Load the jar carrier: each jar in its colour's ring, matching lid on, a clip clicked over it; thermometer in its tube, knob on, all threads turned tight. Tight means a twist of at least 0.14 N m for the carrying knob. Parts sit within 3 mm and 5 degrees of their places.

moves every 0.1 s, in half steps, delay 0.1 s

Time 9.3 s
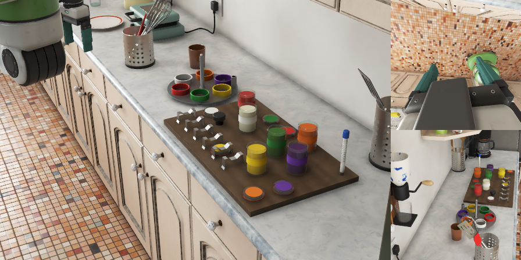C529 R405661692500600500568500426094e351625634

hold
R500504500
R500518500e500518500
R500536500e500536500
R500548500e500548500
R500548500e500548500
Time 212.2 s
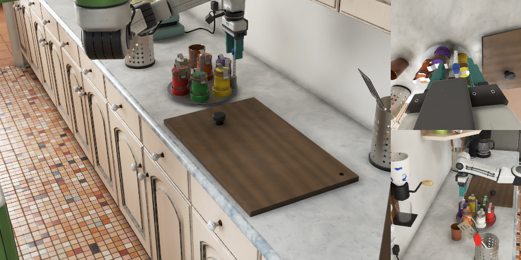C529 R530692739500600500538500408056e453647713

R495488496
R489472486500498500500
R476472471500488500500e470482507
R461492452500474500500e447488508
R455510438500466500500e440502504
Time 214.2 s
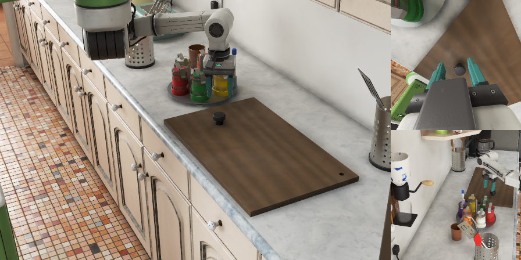C529 R515705682500600500599500487056e438655712

R496524449498478499500
R497518470500488500500
R499510488
hold
hold
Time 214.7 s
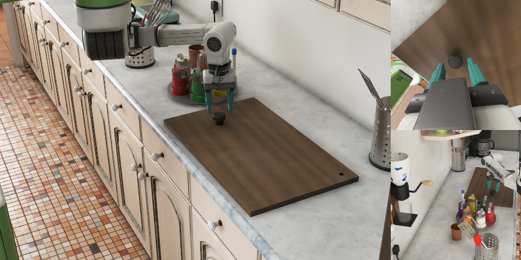C529 R514711671500600500600500505056e441661710

hold
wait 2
R498518499500498500500
R496536498500496500500
R496534498
R499522497
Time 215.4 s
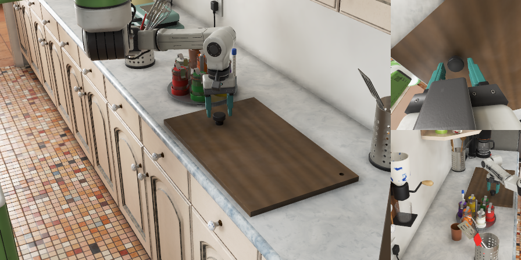C529 R513716671500600500600500506056e440664709

hold
R500502500
hold
hold
R500500500500500500480
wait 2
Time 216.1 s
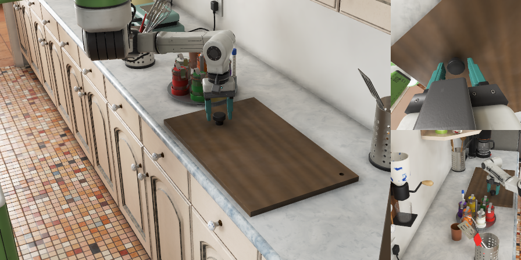C529 R513718671500600500600500506056e440665709

hold
hold
hold
R498494499
R499476502500498500494
R498454508500494500500
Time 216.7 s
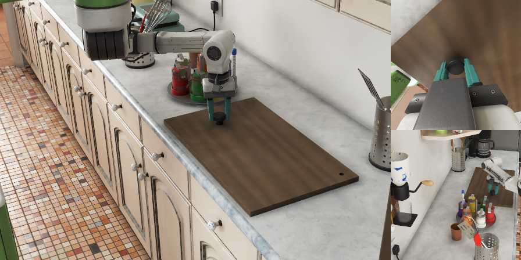C529 R513717671500600500600500506040e440665709

R496438522500482500500e497454516
R490432538499472502500e484432523
R489438555499466502500e472438520
R488450561500464500500e466462510
R486460565500464500500e462476506
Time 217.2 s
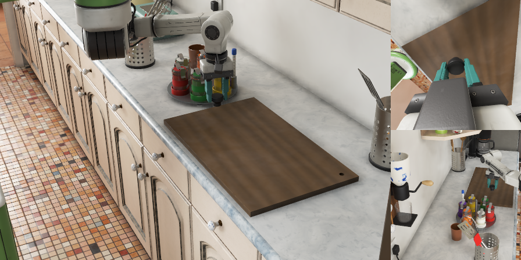C529 R512702679500600500597500525040e437653713

R485466566500464500500e463462507
R485472566500464500500e465452507
R485476566500464500500e467462504
R487478567500466500500e473478500
R487478567500466500500e476484499
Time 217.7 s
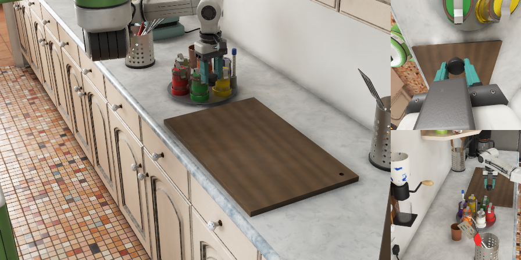C529 R508694696500600499583501555040e428644714

R485480566500466500500
R485480566502464501500e486500497
R487478567503464499500
R484480568500464500500
R485478571500464500500
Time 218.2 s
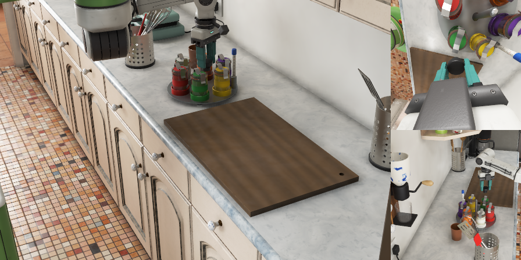C529 R505688714500600500561500579040e423642714

R485478571500466500500e500500500
R485478573502466501500e500502500
R484480574502466501500e506502501
R485482571502470501500e504492502
R488488561501476498500e508498502
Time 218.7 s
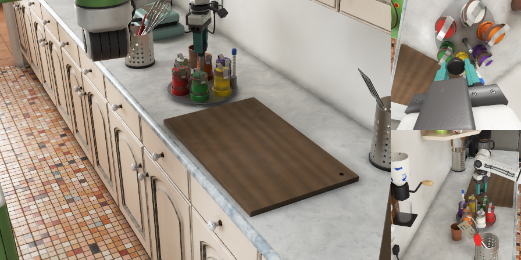C529 R501683734500600499533501595040e423641714

R491494540501484498500e506504501
R495500520
R498502508
hold
hold
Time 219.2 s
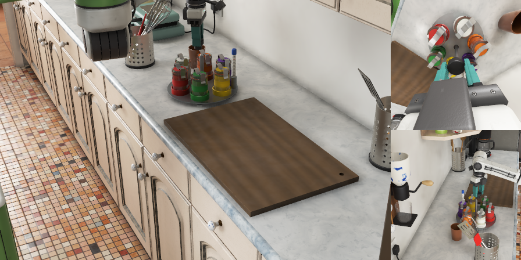C529 R499682743501600500521500598040e424641714

hold
hold
R508506497499486502500e508496502
R518514495499474502500
R516518494502474501500e514500503
R508518497502480501500e502494501
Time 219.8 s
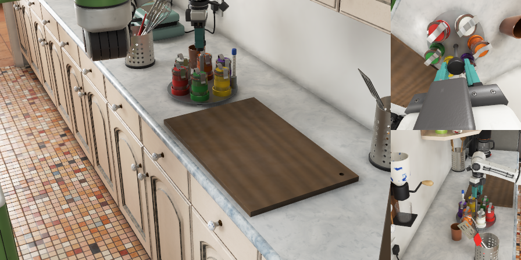C529 R501684743500600499509501600040e425641714

R502514501500488500500e496492500
R500512500e500502500
R500510500
R498510499
hold
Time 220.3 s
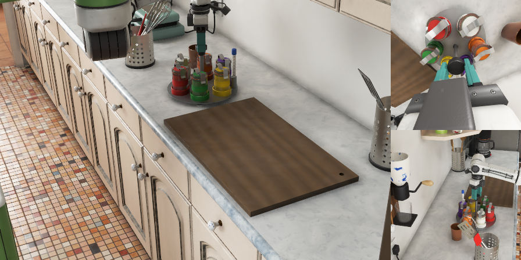C529 R502687743500600500502500600040e426641714

hold
R501508498500546500500
R501508498500594500500
R501508498500614500500
R501508498500614500500
R501508498500616500500
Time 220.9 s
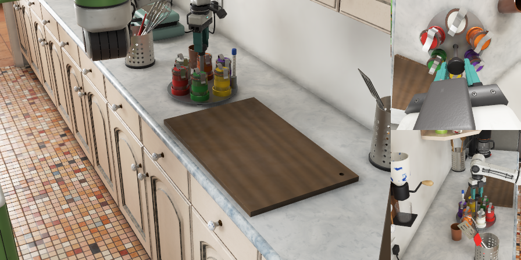C529 R502687743500600500552500585040e425641714

R500508500502616501500
R501508498502616501500
R501508498500616500500
R501508498500616500500
R501508498500616500500
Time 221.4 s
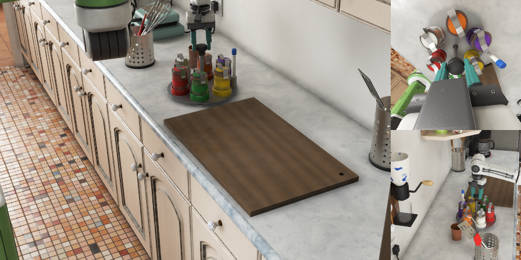C529 R502687743500600501600500498040e425640714

R501506498499616502500
R501506498499616502500
R501504498500616500500
R501504498500616500500e503510499
R501502498502616501500
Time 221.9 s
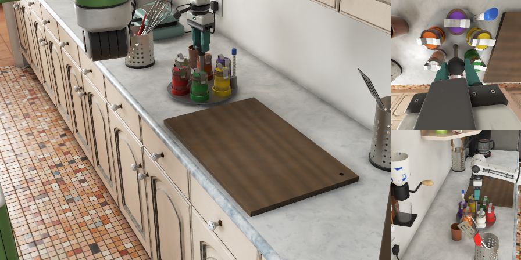C529 R502687743501600500548500412040e425640714

R501502498502616501500
R501500498502616501500
R501500498502616501500
R501498498500616500500e498502499
R501498498500616500500
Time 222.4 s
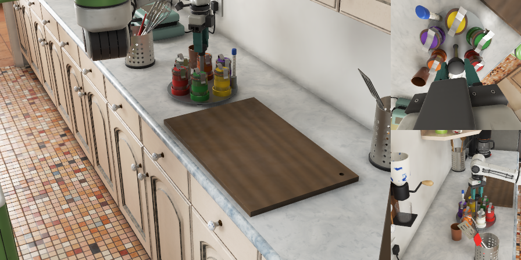C529 R502687743500600500448500415040e425640714

R501496498500616500500
R501496498500614500500e498502499
R501494498500614500500
R501494498500606500500
R501494498500568500500e503506499
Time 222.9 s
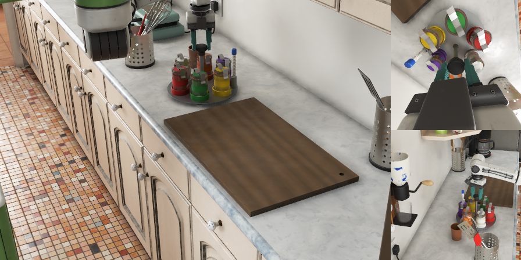C529 R502687743500600500400500503040e425641714

hold
hold
hold
R501494498500500500511
hold
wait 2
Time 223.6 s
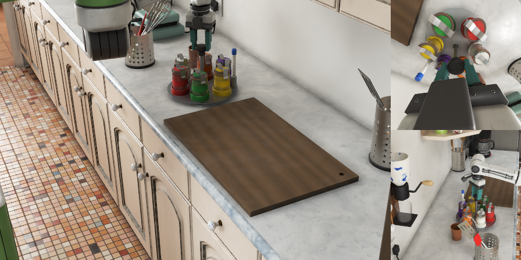C529 R502687743500600500406500533040e426642714

hold
hold
R499500502500492500500
R500500500500452500500
R498500499498410499500
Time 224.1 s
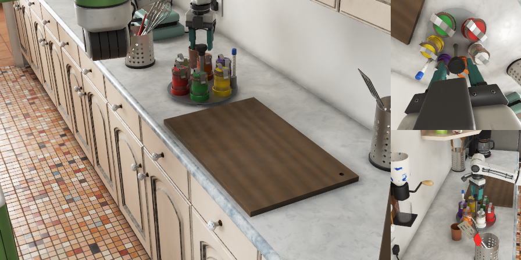C529 R502686743500600500404500527051e426642714

R498500499500392500500e497492501
R500500500500388500500e495482502
R500500500500386500500
R500500500500386500500e498506499
R500500500500386500500
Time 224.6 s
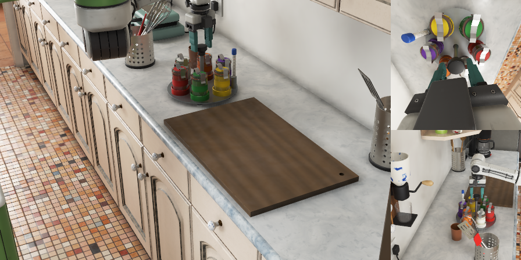C529 R502687743500600500425500433051e425642714

R500498500500386500500e503506499
R500500500500388500500e496490500
R500500500500388500500
R498500499500386500500e498502499
R501500498500386500500
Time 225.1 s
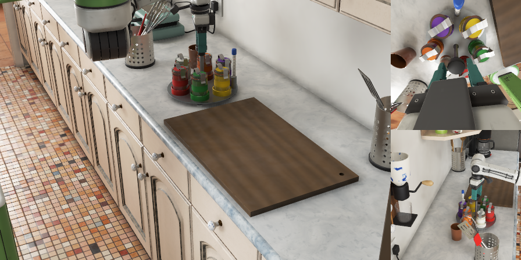C529 R502687743500600500520500402051e425642714

R500500500500386500500e503508499
R500500500500388500500e497490501
R498498499501388498500e495484502
R498498499501386498500
R500502500498386499500e503510499
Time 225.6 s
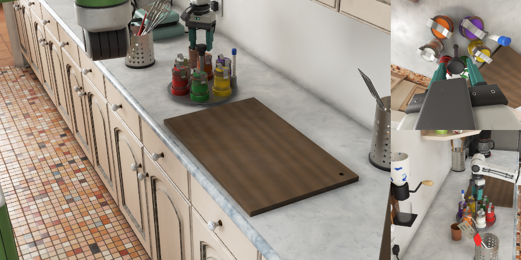C529 R502687743500600501595500468051e425641714

R502500501498386499500
R500500500500386500500e497490501
R498500499500386500500e499486502
R498498499500388500500
R501500498500388500500e503510499
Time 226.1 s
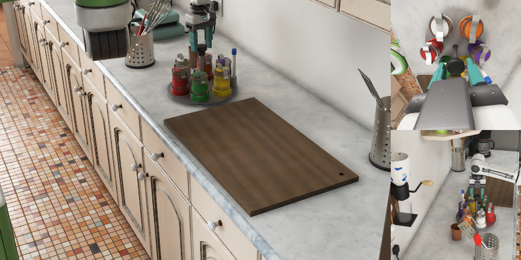C529 R502687743499600500575500566051e425641714

R501502498500386500500
R500498500500394500500e503508499
R500500500500432500500
hold
R500500500
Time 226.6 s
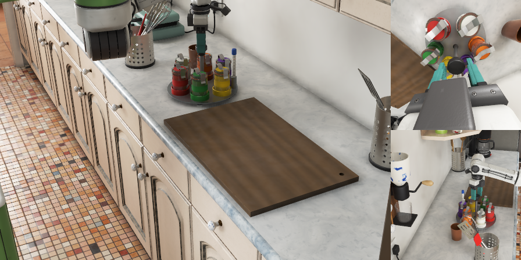C529 R502687743499600500503500600051e426644714

hold
R500498500501500498484
hold
R498500499500500500500
hold
hold
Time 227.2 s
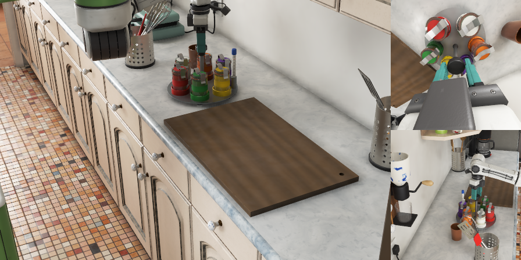C529 R502687743500600500503500600041e426644714

hold
R500500500500508500494
R500500500500546500500
R500500500500588500500e499490502
R500500500500610500500
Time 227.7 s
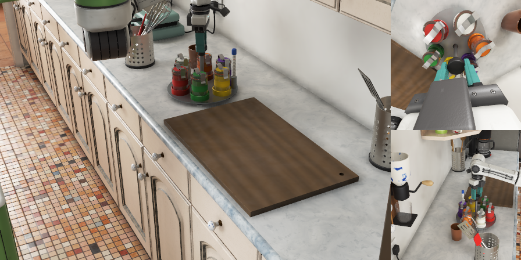C529 R502687743500600500526500597040e426644714

R500500500500614500500e495482502
R500500500502614501500
R500500500502614501500
R500500500502614501500
R500500500500614500500
